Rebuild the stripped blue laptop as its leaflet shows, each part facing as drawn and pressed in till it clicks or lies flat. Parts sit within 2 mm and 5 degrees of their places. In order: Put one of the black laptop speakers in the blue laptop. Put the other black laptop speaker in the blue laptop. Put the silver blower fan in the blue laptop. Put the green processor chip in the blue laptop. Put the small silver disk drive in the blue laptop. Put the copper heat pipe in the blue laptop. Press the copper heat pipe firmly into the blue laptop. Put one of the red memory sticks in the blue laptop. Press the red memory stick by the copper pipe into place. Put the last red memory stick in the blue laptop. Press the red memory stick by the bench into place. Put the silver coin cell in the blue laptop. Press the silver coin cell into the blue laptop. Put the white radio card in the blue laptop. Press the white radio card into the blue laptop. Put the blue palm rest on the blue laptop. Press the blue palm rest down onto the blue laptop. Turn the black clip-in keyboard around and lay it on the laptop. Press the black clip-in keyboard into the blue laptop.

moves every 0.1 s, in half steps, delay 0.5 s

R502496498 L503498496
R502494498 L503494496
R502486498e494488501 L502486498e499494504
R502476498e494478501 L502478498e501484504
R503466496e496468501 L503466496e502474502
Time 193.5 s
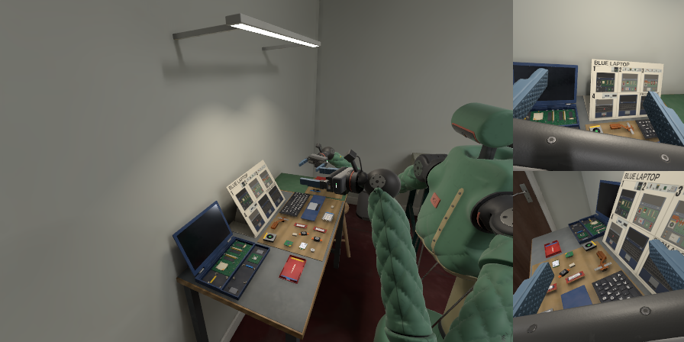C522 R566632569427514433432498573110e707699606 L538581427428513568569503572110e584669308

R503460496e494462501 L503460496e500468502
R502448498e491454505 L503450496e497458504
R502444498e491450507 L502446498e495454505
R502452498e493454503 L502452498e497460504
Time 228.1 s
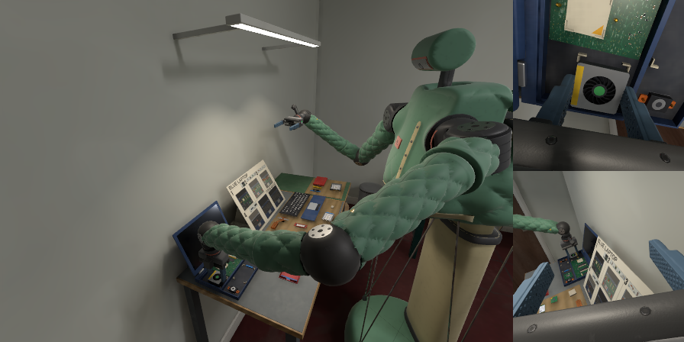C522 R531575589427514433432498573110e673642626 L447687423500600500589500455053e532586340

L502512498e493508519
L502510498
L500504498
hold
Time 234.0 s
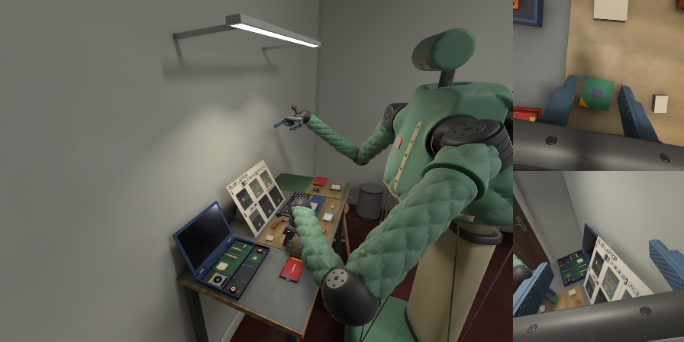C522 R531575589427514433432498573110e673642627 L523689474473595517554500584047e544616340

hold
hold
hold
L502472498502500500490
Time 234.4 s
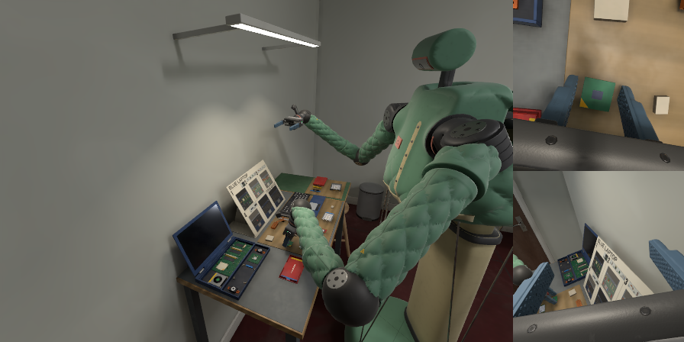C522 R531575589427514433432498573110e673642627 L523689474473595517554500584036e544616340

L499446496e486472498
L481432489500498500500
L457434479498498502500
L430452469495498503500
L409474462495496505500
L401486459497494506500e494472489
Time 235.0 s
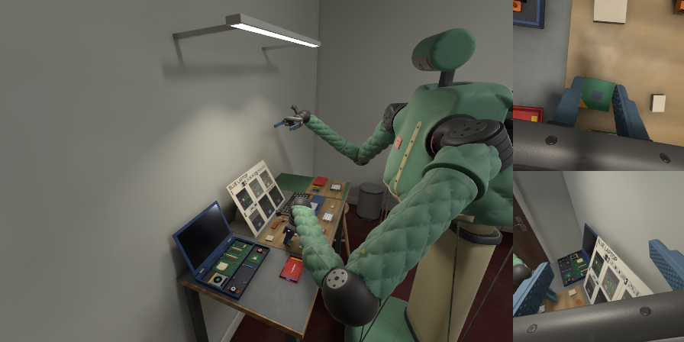C522 R531575589427514433432498573110e673642627 L523685474473595518554500584034e544616340

L399488456497496508500e493472491
L403492459497496506500e495480495
L399492458499496504500e494482497
L401496459500496502500e494486501
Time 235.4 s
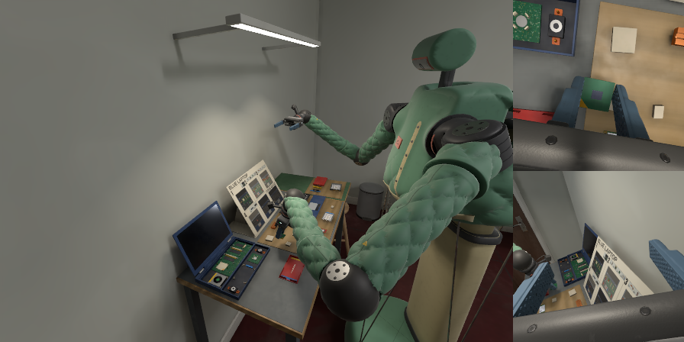C522 R531575589427514433432498573110e673642627 L511674469471595515553503585034e541607337

L403500457500496500500e493488503
L403502459503498496500
L403504459505498497500
L403506459505498497500
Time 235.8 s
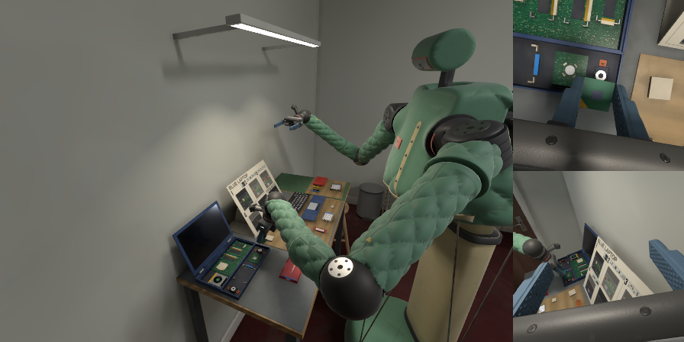C522 R531575589427514433432498573110e673642627 L489673460467594512549506587034e541601333

L409510460505498495500
L422526466503498496500
L445542475502498498500
L472550486e492520527
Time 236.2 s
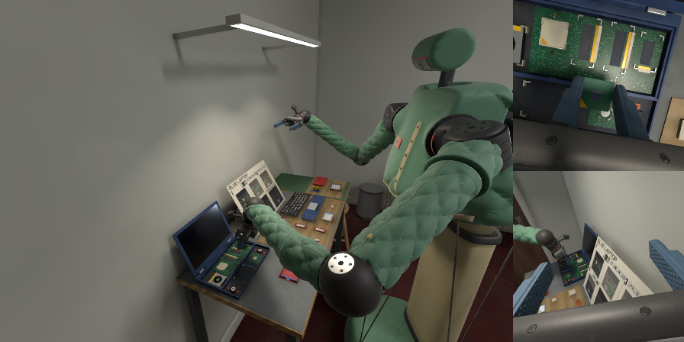C522 R531575589427514433432498573110e673642627 L468673452469594512548504588034e540598333

L493544493
L502526498
hold
hold
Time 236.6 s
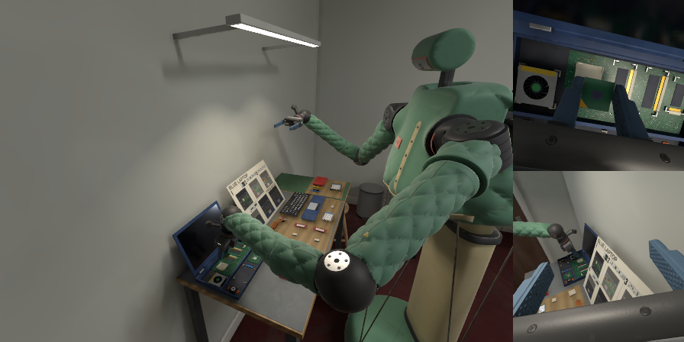C522 R531575589427514433432498573110e673642627 L450678444472595514547501588034e538598335

hold
L502504498500500498500
L500510498499500496500
L500512498
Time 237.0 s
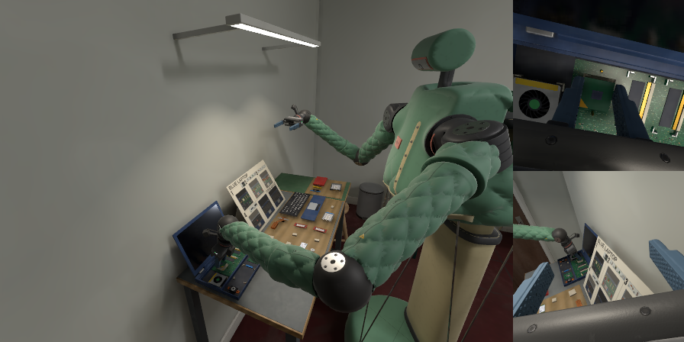C522 R531575589427514433432498573110e673642627 L447686443472595514546500589034e538601338

L500508498
L503506496
L503506496
L502504498
hold
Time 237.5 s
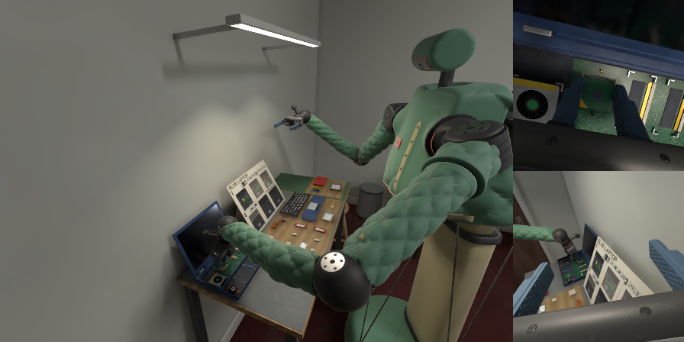C522 R531575589427514433432498573110e673642627 L447688443473595514546500589034e538602339

hold
L502500498500500500510
L502498498500500500506
hold
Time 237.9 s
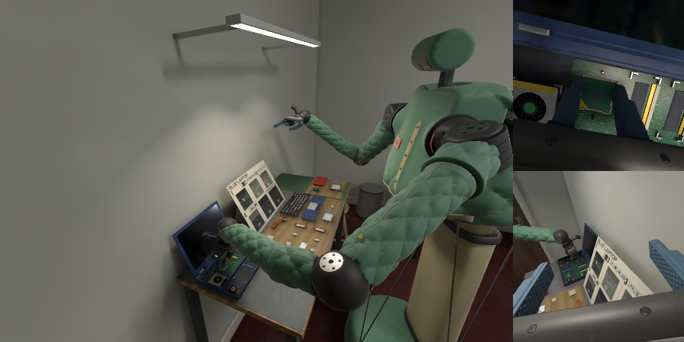C522 R531575589427514433432498573110e673642627 L447689443474596514546500589034e538603339

hold
hold
L502496498502500500497
hold
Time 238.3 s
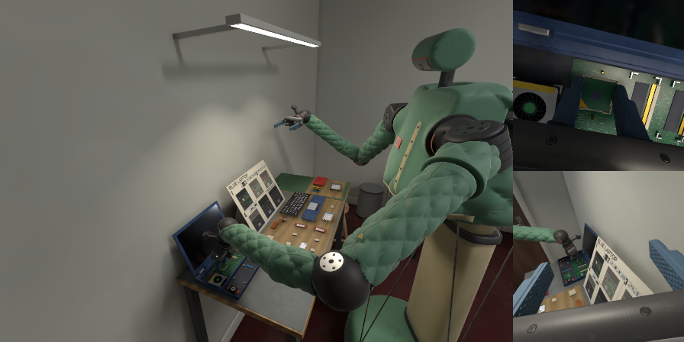C522 R531575589427514433432498573110e673642627 L447689443474596514546500589034e538603339

L500498498500500500490
L500496498500500500490
L502496498500500500490
L503492496
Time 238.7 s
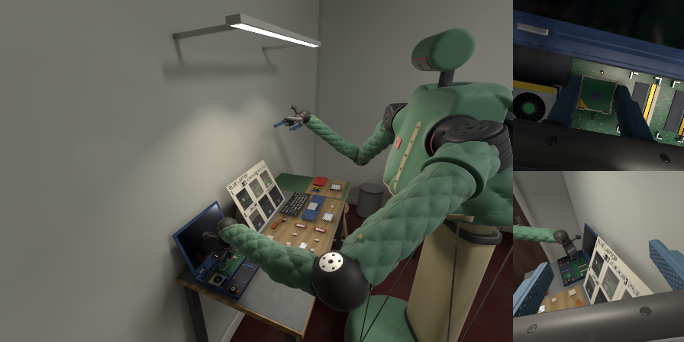C522 R531575589427514433432498573110e673642627 L447690443474596514546500589040e538603339

L503474496500500500506
L502462498
hold
hold
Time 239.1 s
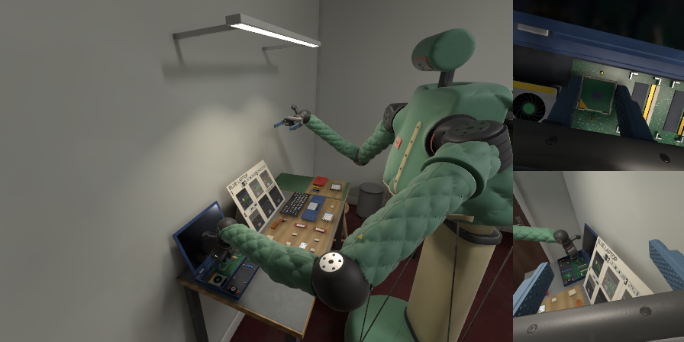C522 R531575589427514433432498573110e673642627 L447689443474596514546500589035e538603339

L500498498
L502498498500500500460
L503502496
L503506496
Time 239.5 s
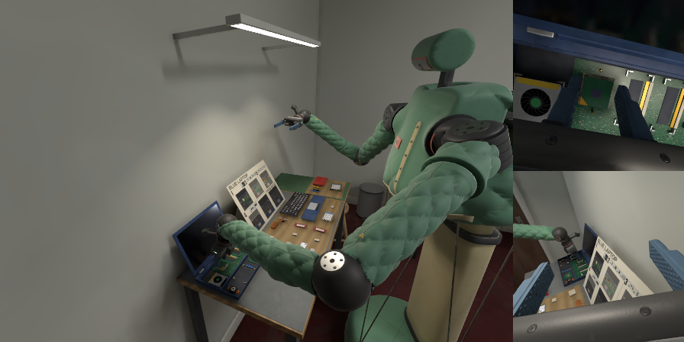C522 R531575589427514433432498573110e673642627 L447685443474596514546500589040e538601338

L503510496
L505510497
L503510496
L502508498
L502506498
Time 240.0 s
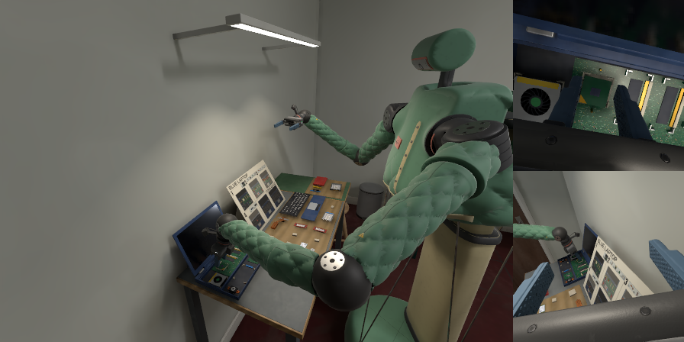C522 R531575589427514433432498573110e673642627 L447685443474596514546500589027e538601338

L500502498
L498502498500496500500
L496502499500494500500
L496502501500494500500
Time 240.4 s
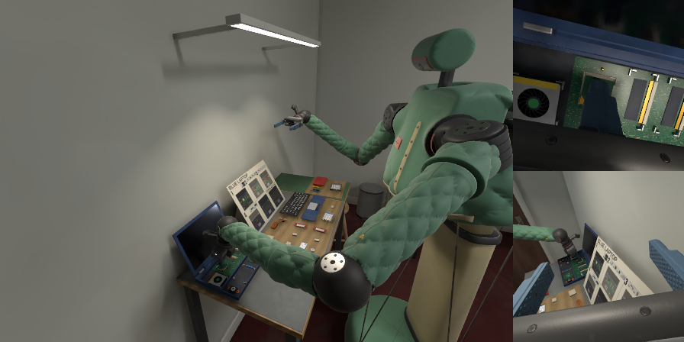C522 R531575589427514433432498573110e673642627 L447688442474596514546500589000e538602338

L496500501500496502500
hold
hold
L504500499
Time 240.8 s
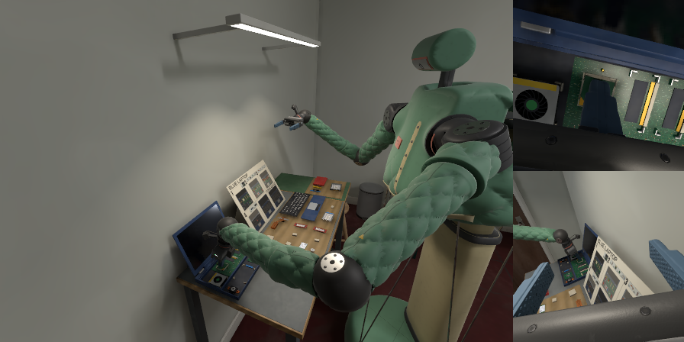C522 R531575589427514433432498573110e673642627 L447688443474596514545500589000e538603339

L507500497
hold
hold
L503476496
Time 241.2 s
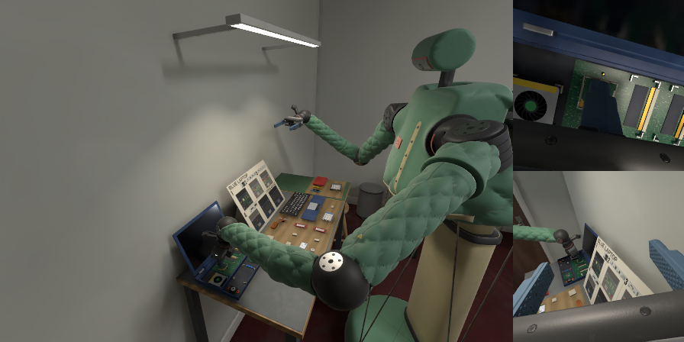C522 R531575589427514433432498573110e673642627 L446689443473596512543500590000e538603340

L506450499500500498540
L523430510500500500540
L547432523500500500540
L569450539502502500540
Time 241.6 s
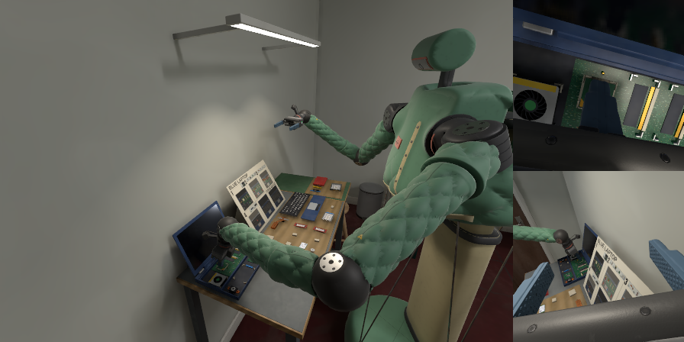C522 R531575589427514433432498573110e673642627 L447689443473595512543500590000e538603339

L586476548502502500540e500500502
L595488551502502500531
L595488553502502500500
L597490553502502500500
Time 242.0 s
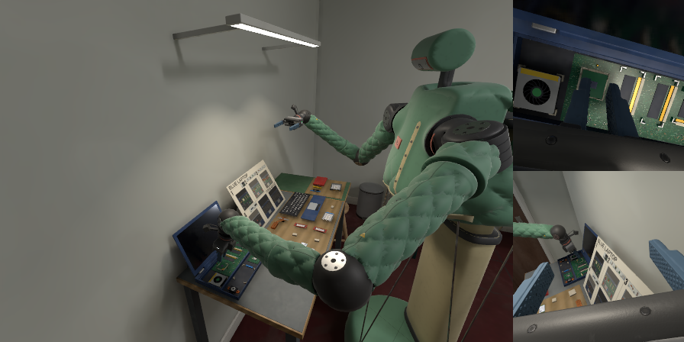C522 R531575589427514433432498573110e673642627 L450679444473595512543500590030e538600337

L597490553502502500500
L595492551502502500500e493516521
L597492553502502500500e492518525
L593492551502502500500e492520529
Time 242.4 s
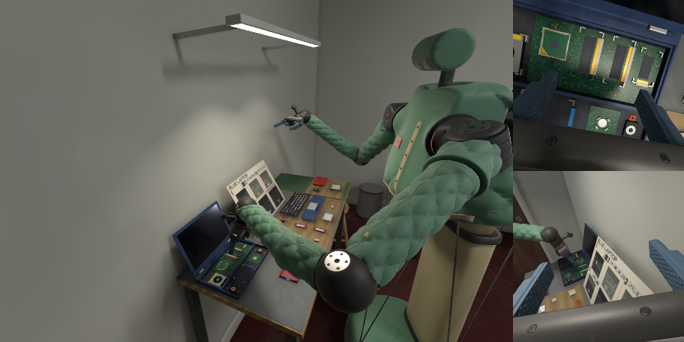C522 R531575589427514433432498573110e673642627 L468673455472595514544500590090e539598335

L597492553502502500500e493526535
L599494554502502500500e490526541
L595496553
L597498551500502500500
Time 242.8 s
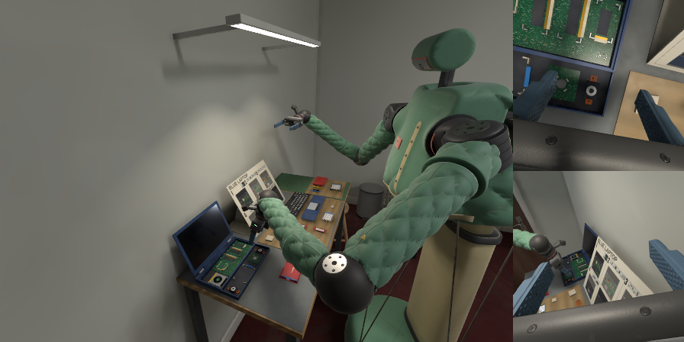C522 R531575589427514433432498573110e673642627 L489672467472595516545499589090e539602337

L599498554500504500500
L593500551
L595502553500502500500e490530567
L599502554
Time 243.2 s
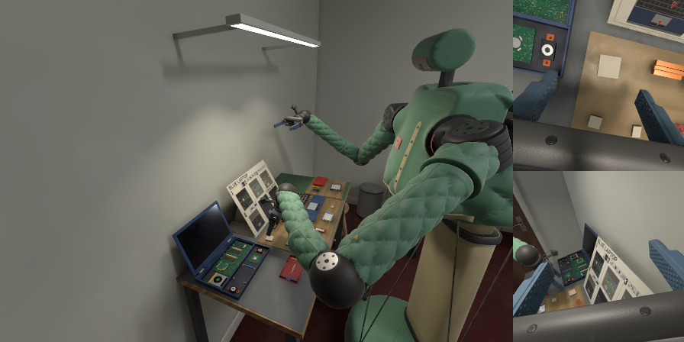C522 R531575589427514433432498573110e673642627 L509671479471594517546498589090e537606343

L595502551498502500500
L595504551
L597504553498502500500e497538585
L597506553498502500500e499536587
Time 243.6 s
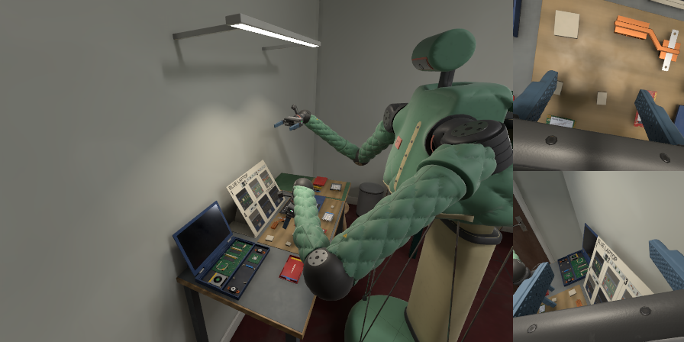C522 R531575589427514433432498573110e673642627 L529671491471594518548498588090e536614354

L597506553498502498500e504538590
L599508552498502498500
L595506551
L592508548500502500500e514528591
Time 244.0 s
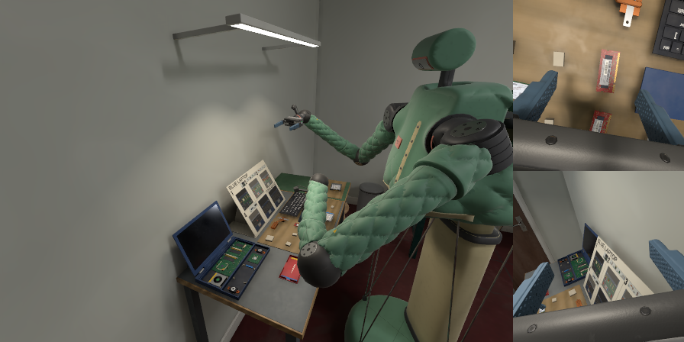C522 R531575589427514433432498573110e673641627 L550672503472594517549499587090e535621369

L582512545e496496592
L554524529500502500500e492486566
L526532512
L512522502
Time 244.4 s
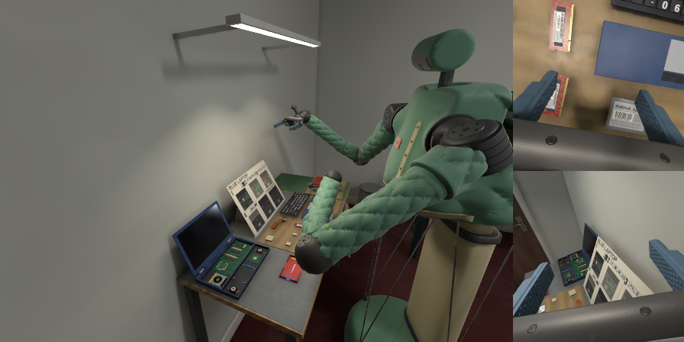C522 R531575589427514433432498573110e673642627 L570674514473595516550500587090e536630388

L504506499
hold
hold
L502504498
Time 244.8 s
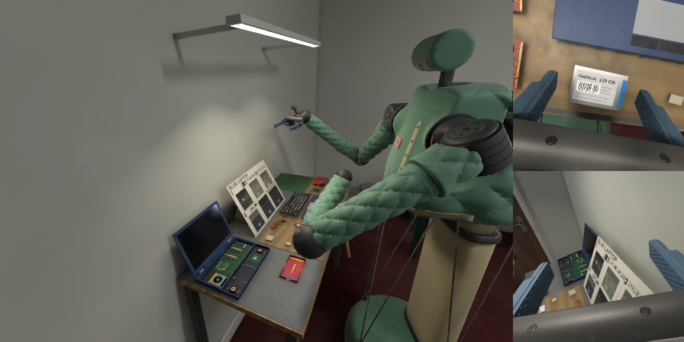C522 R531575589427514433432498573110e672641627 L585679523473595516551500586090e536632405

L502510498
L500518498
L500524498
L500522498
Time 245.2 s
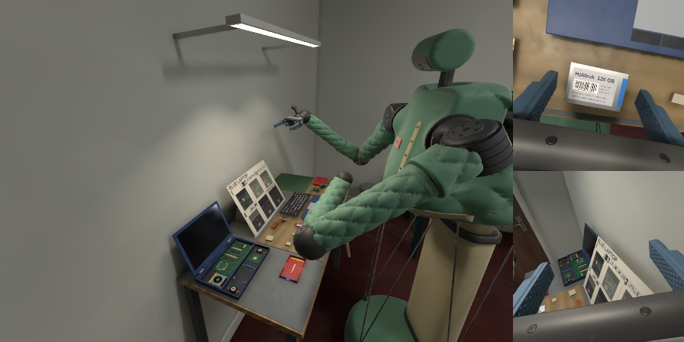C522 R531575589427514433432498573110e672641627 L585681523473595516551500586090e537633406

L502514498
L502508498
L502504498
hold
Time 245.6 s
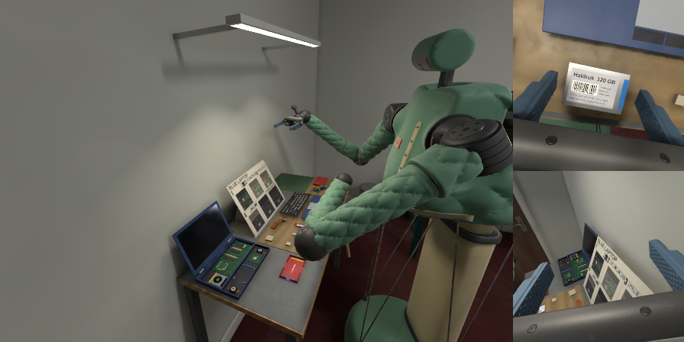C522 R531575589427514433432498573110e672641627 L585684523473595516551500586090e538634405

hold
L501498496500500500478
hold
L502498498
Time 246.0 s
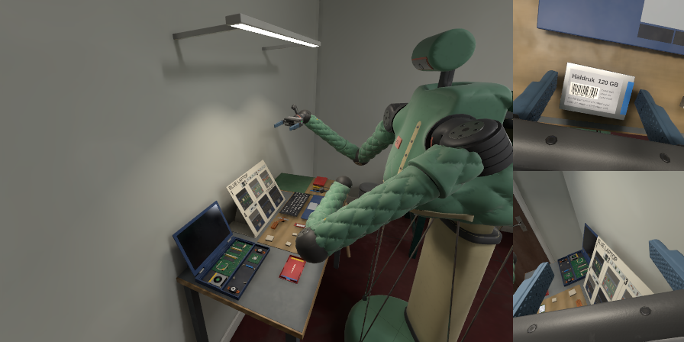C522 R531575589427514433432498573110e672641627 L585688523473595516551500586090e539636405

hold
hold
hold
L502472498
L497446495
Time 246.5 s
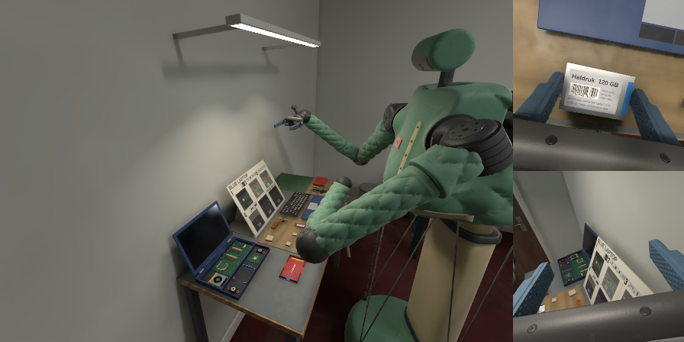C522 R531575589427514433432498573110e672641627 L585688523473595516551500586077e539636404

L477436480
L455442461e470456457
L434460441500498500500e470452429
L421476433e477456410
L414486428e485458399
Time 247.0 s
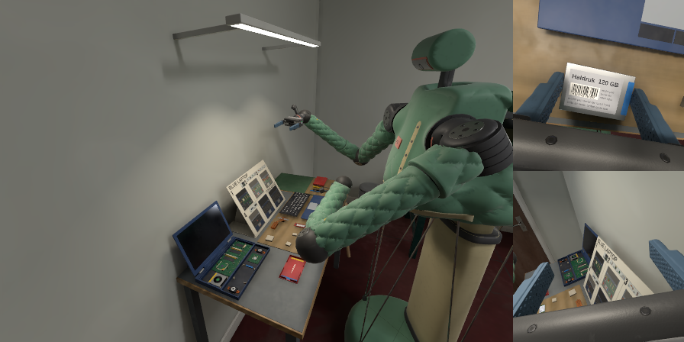C522 R531575589427514433432498573110e672641627 L585686523473595516551500586077e539635405

L416488428e491456399
L420488431502498500500e496458404
L415488432e500456405
L418492431e506458410
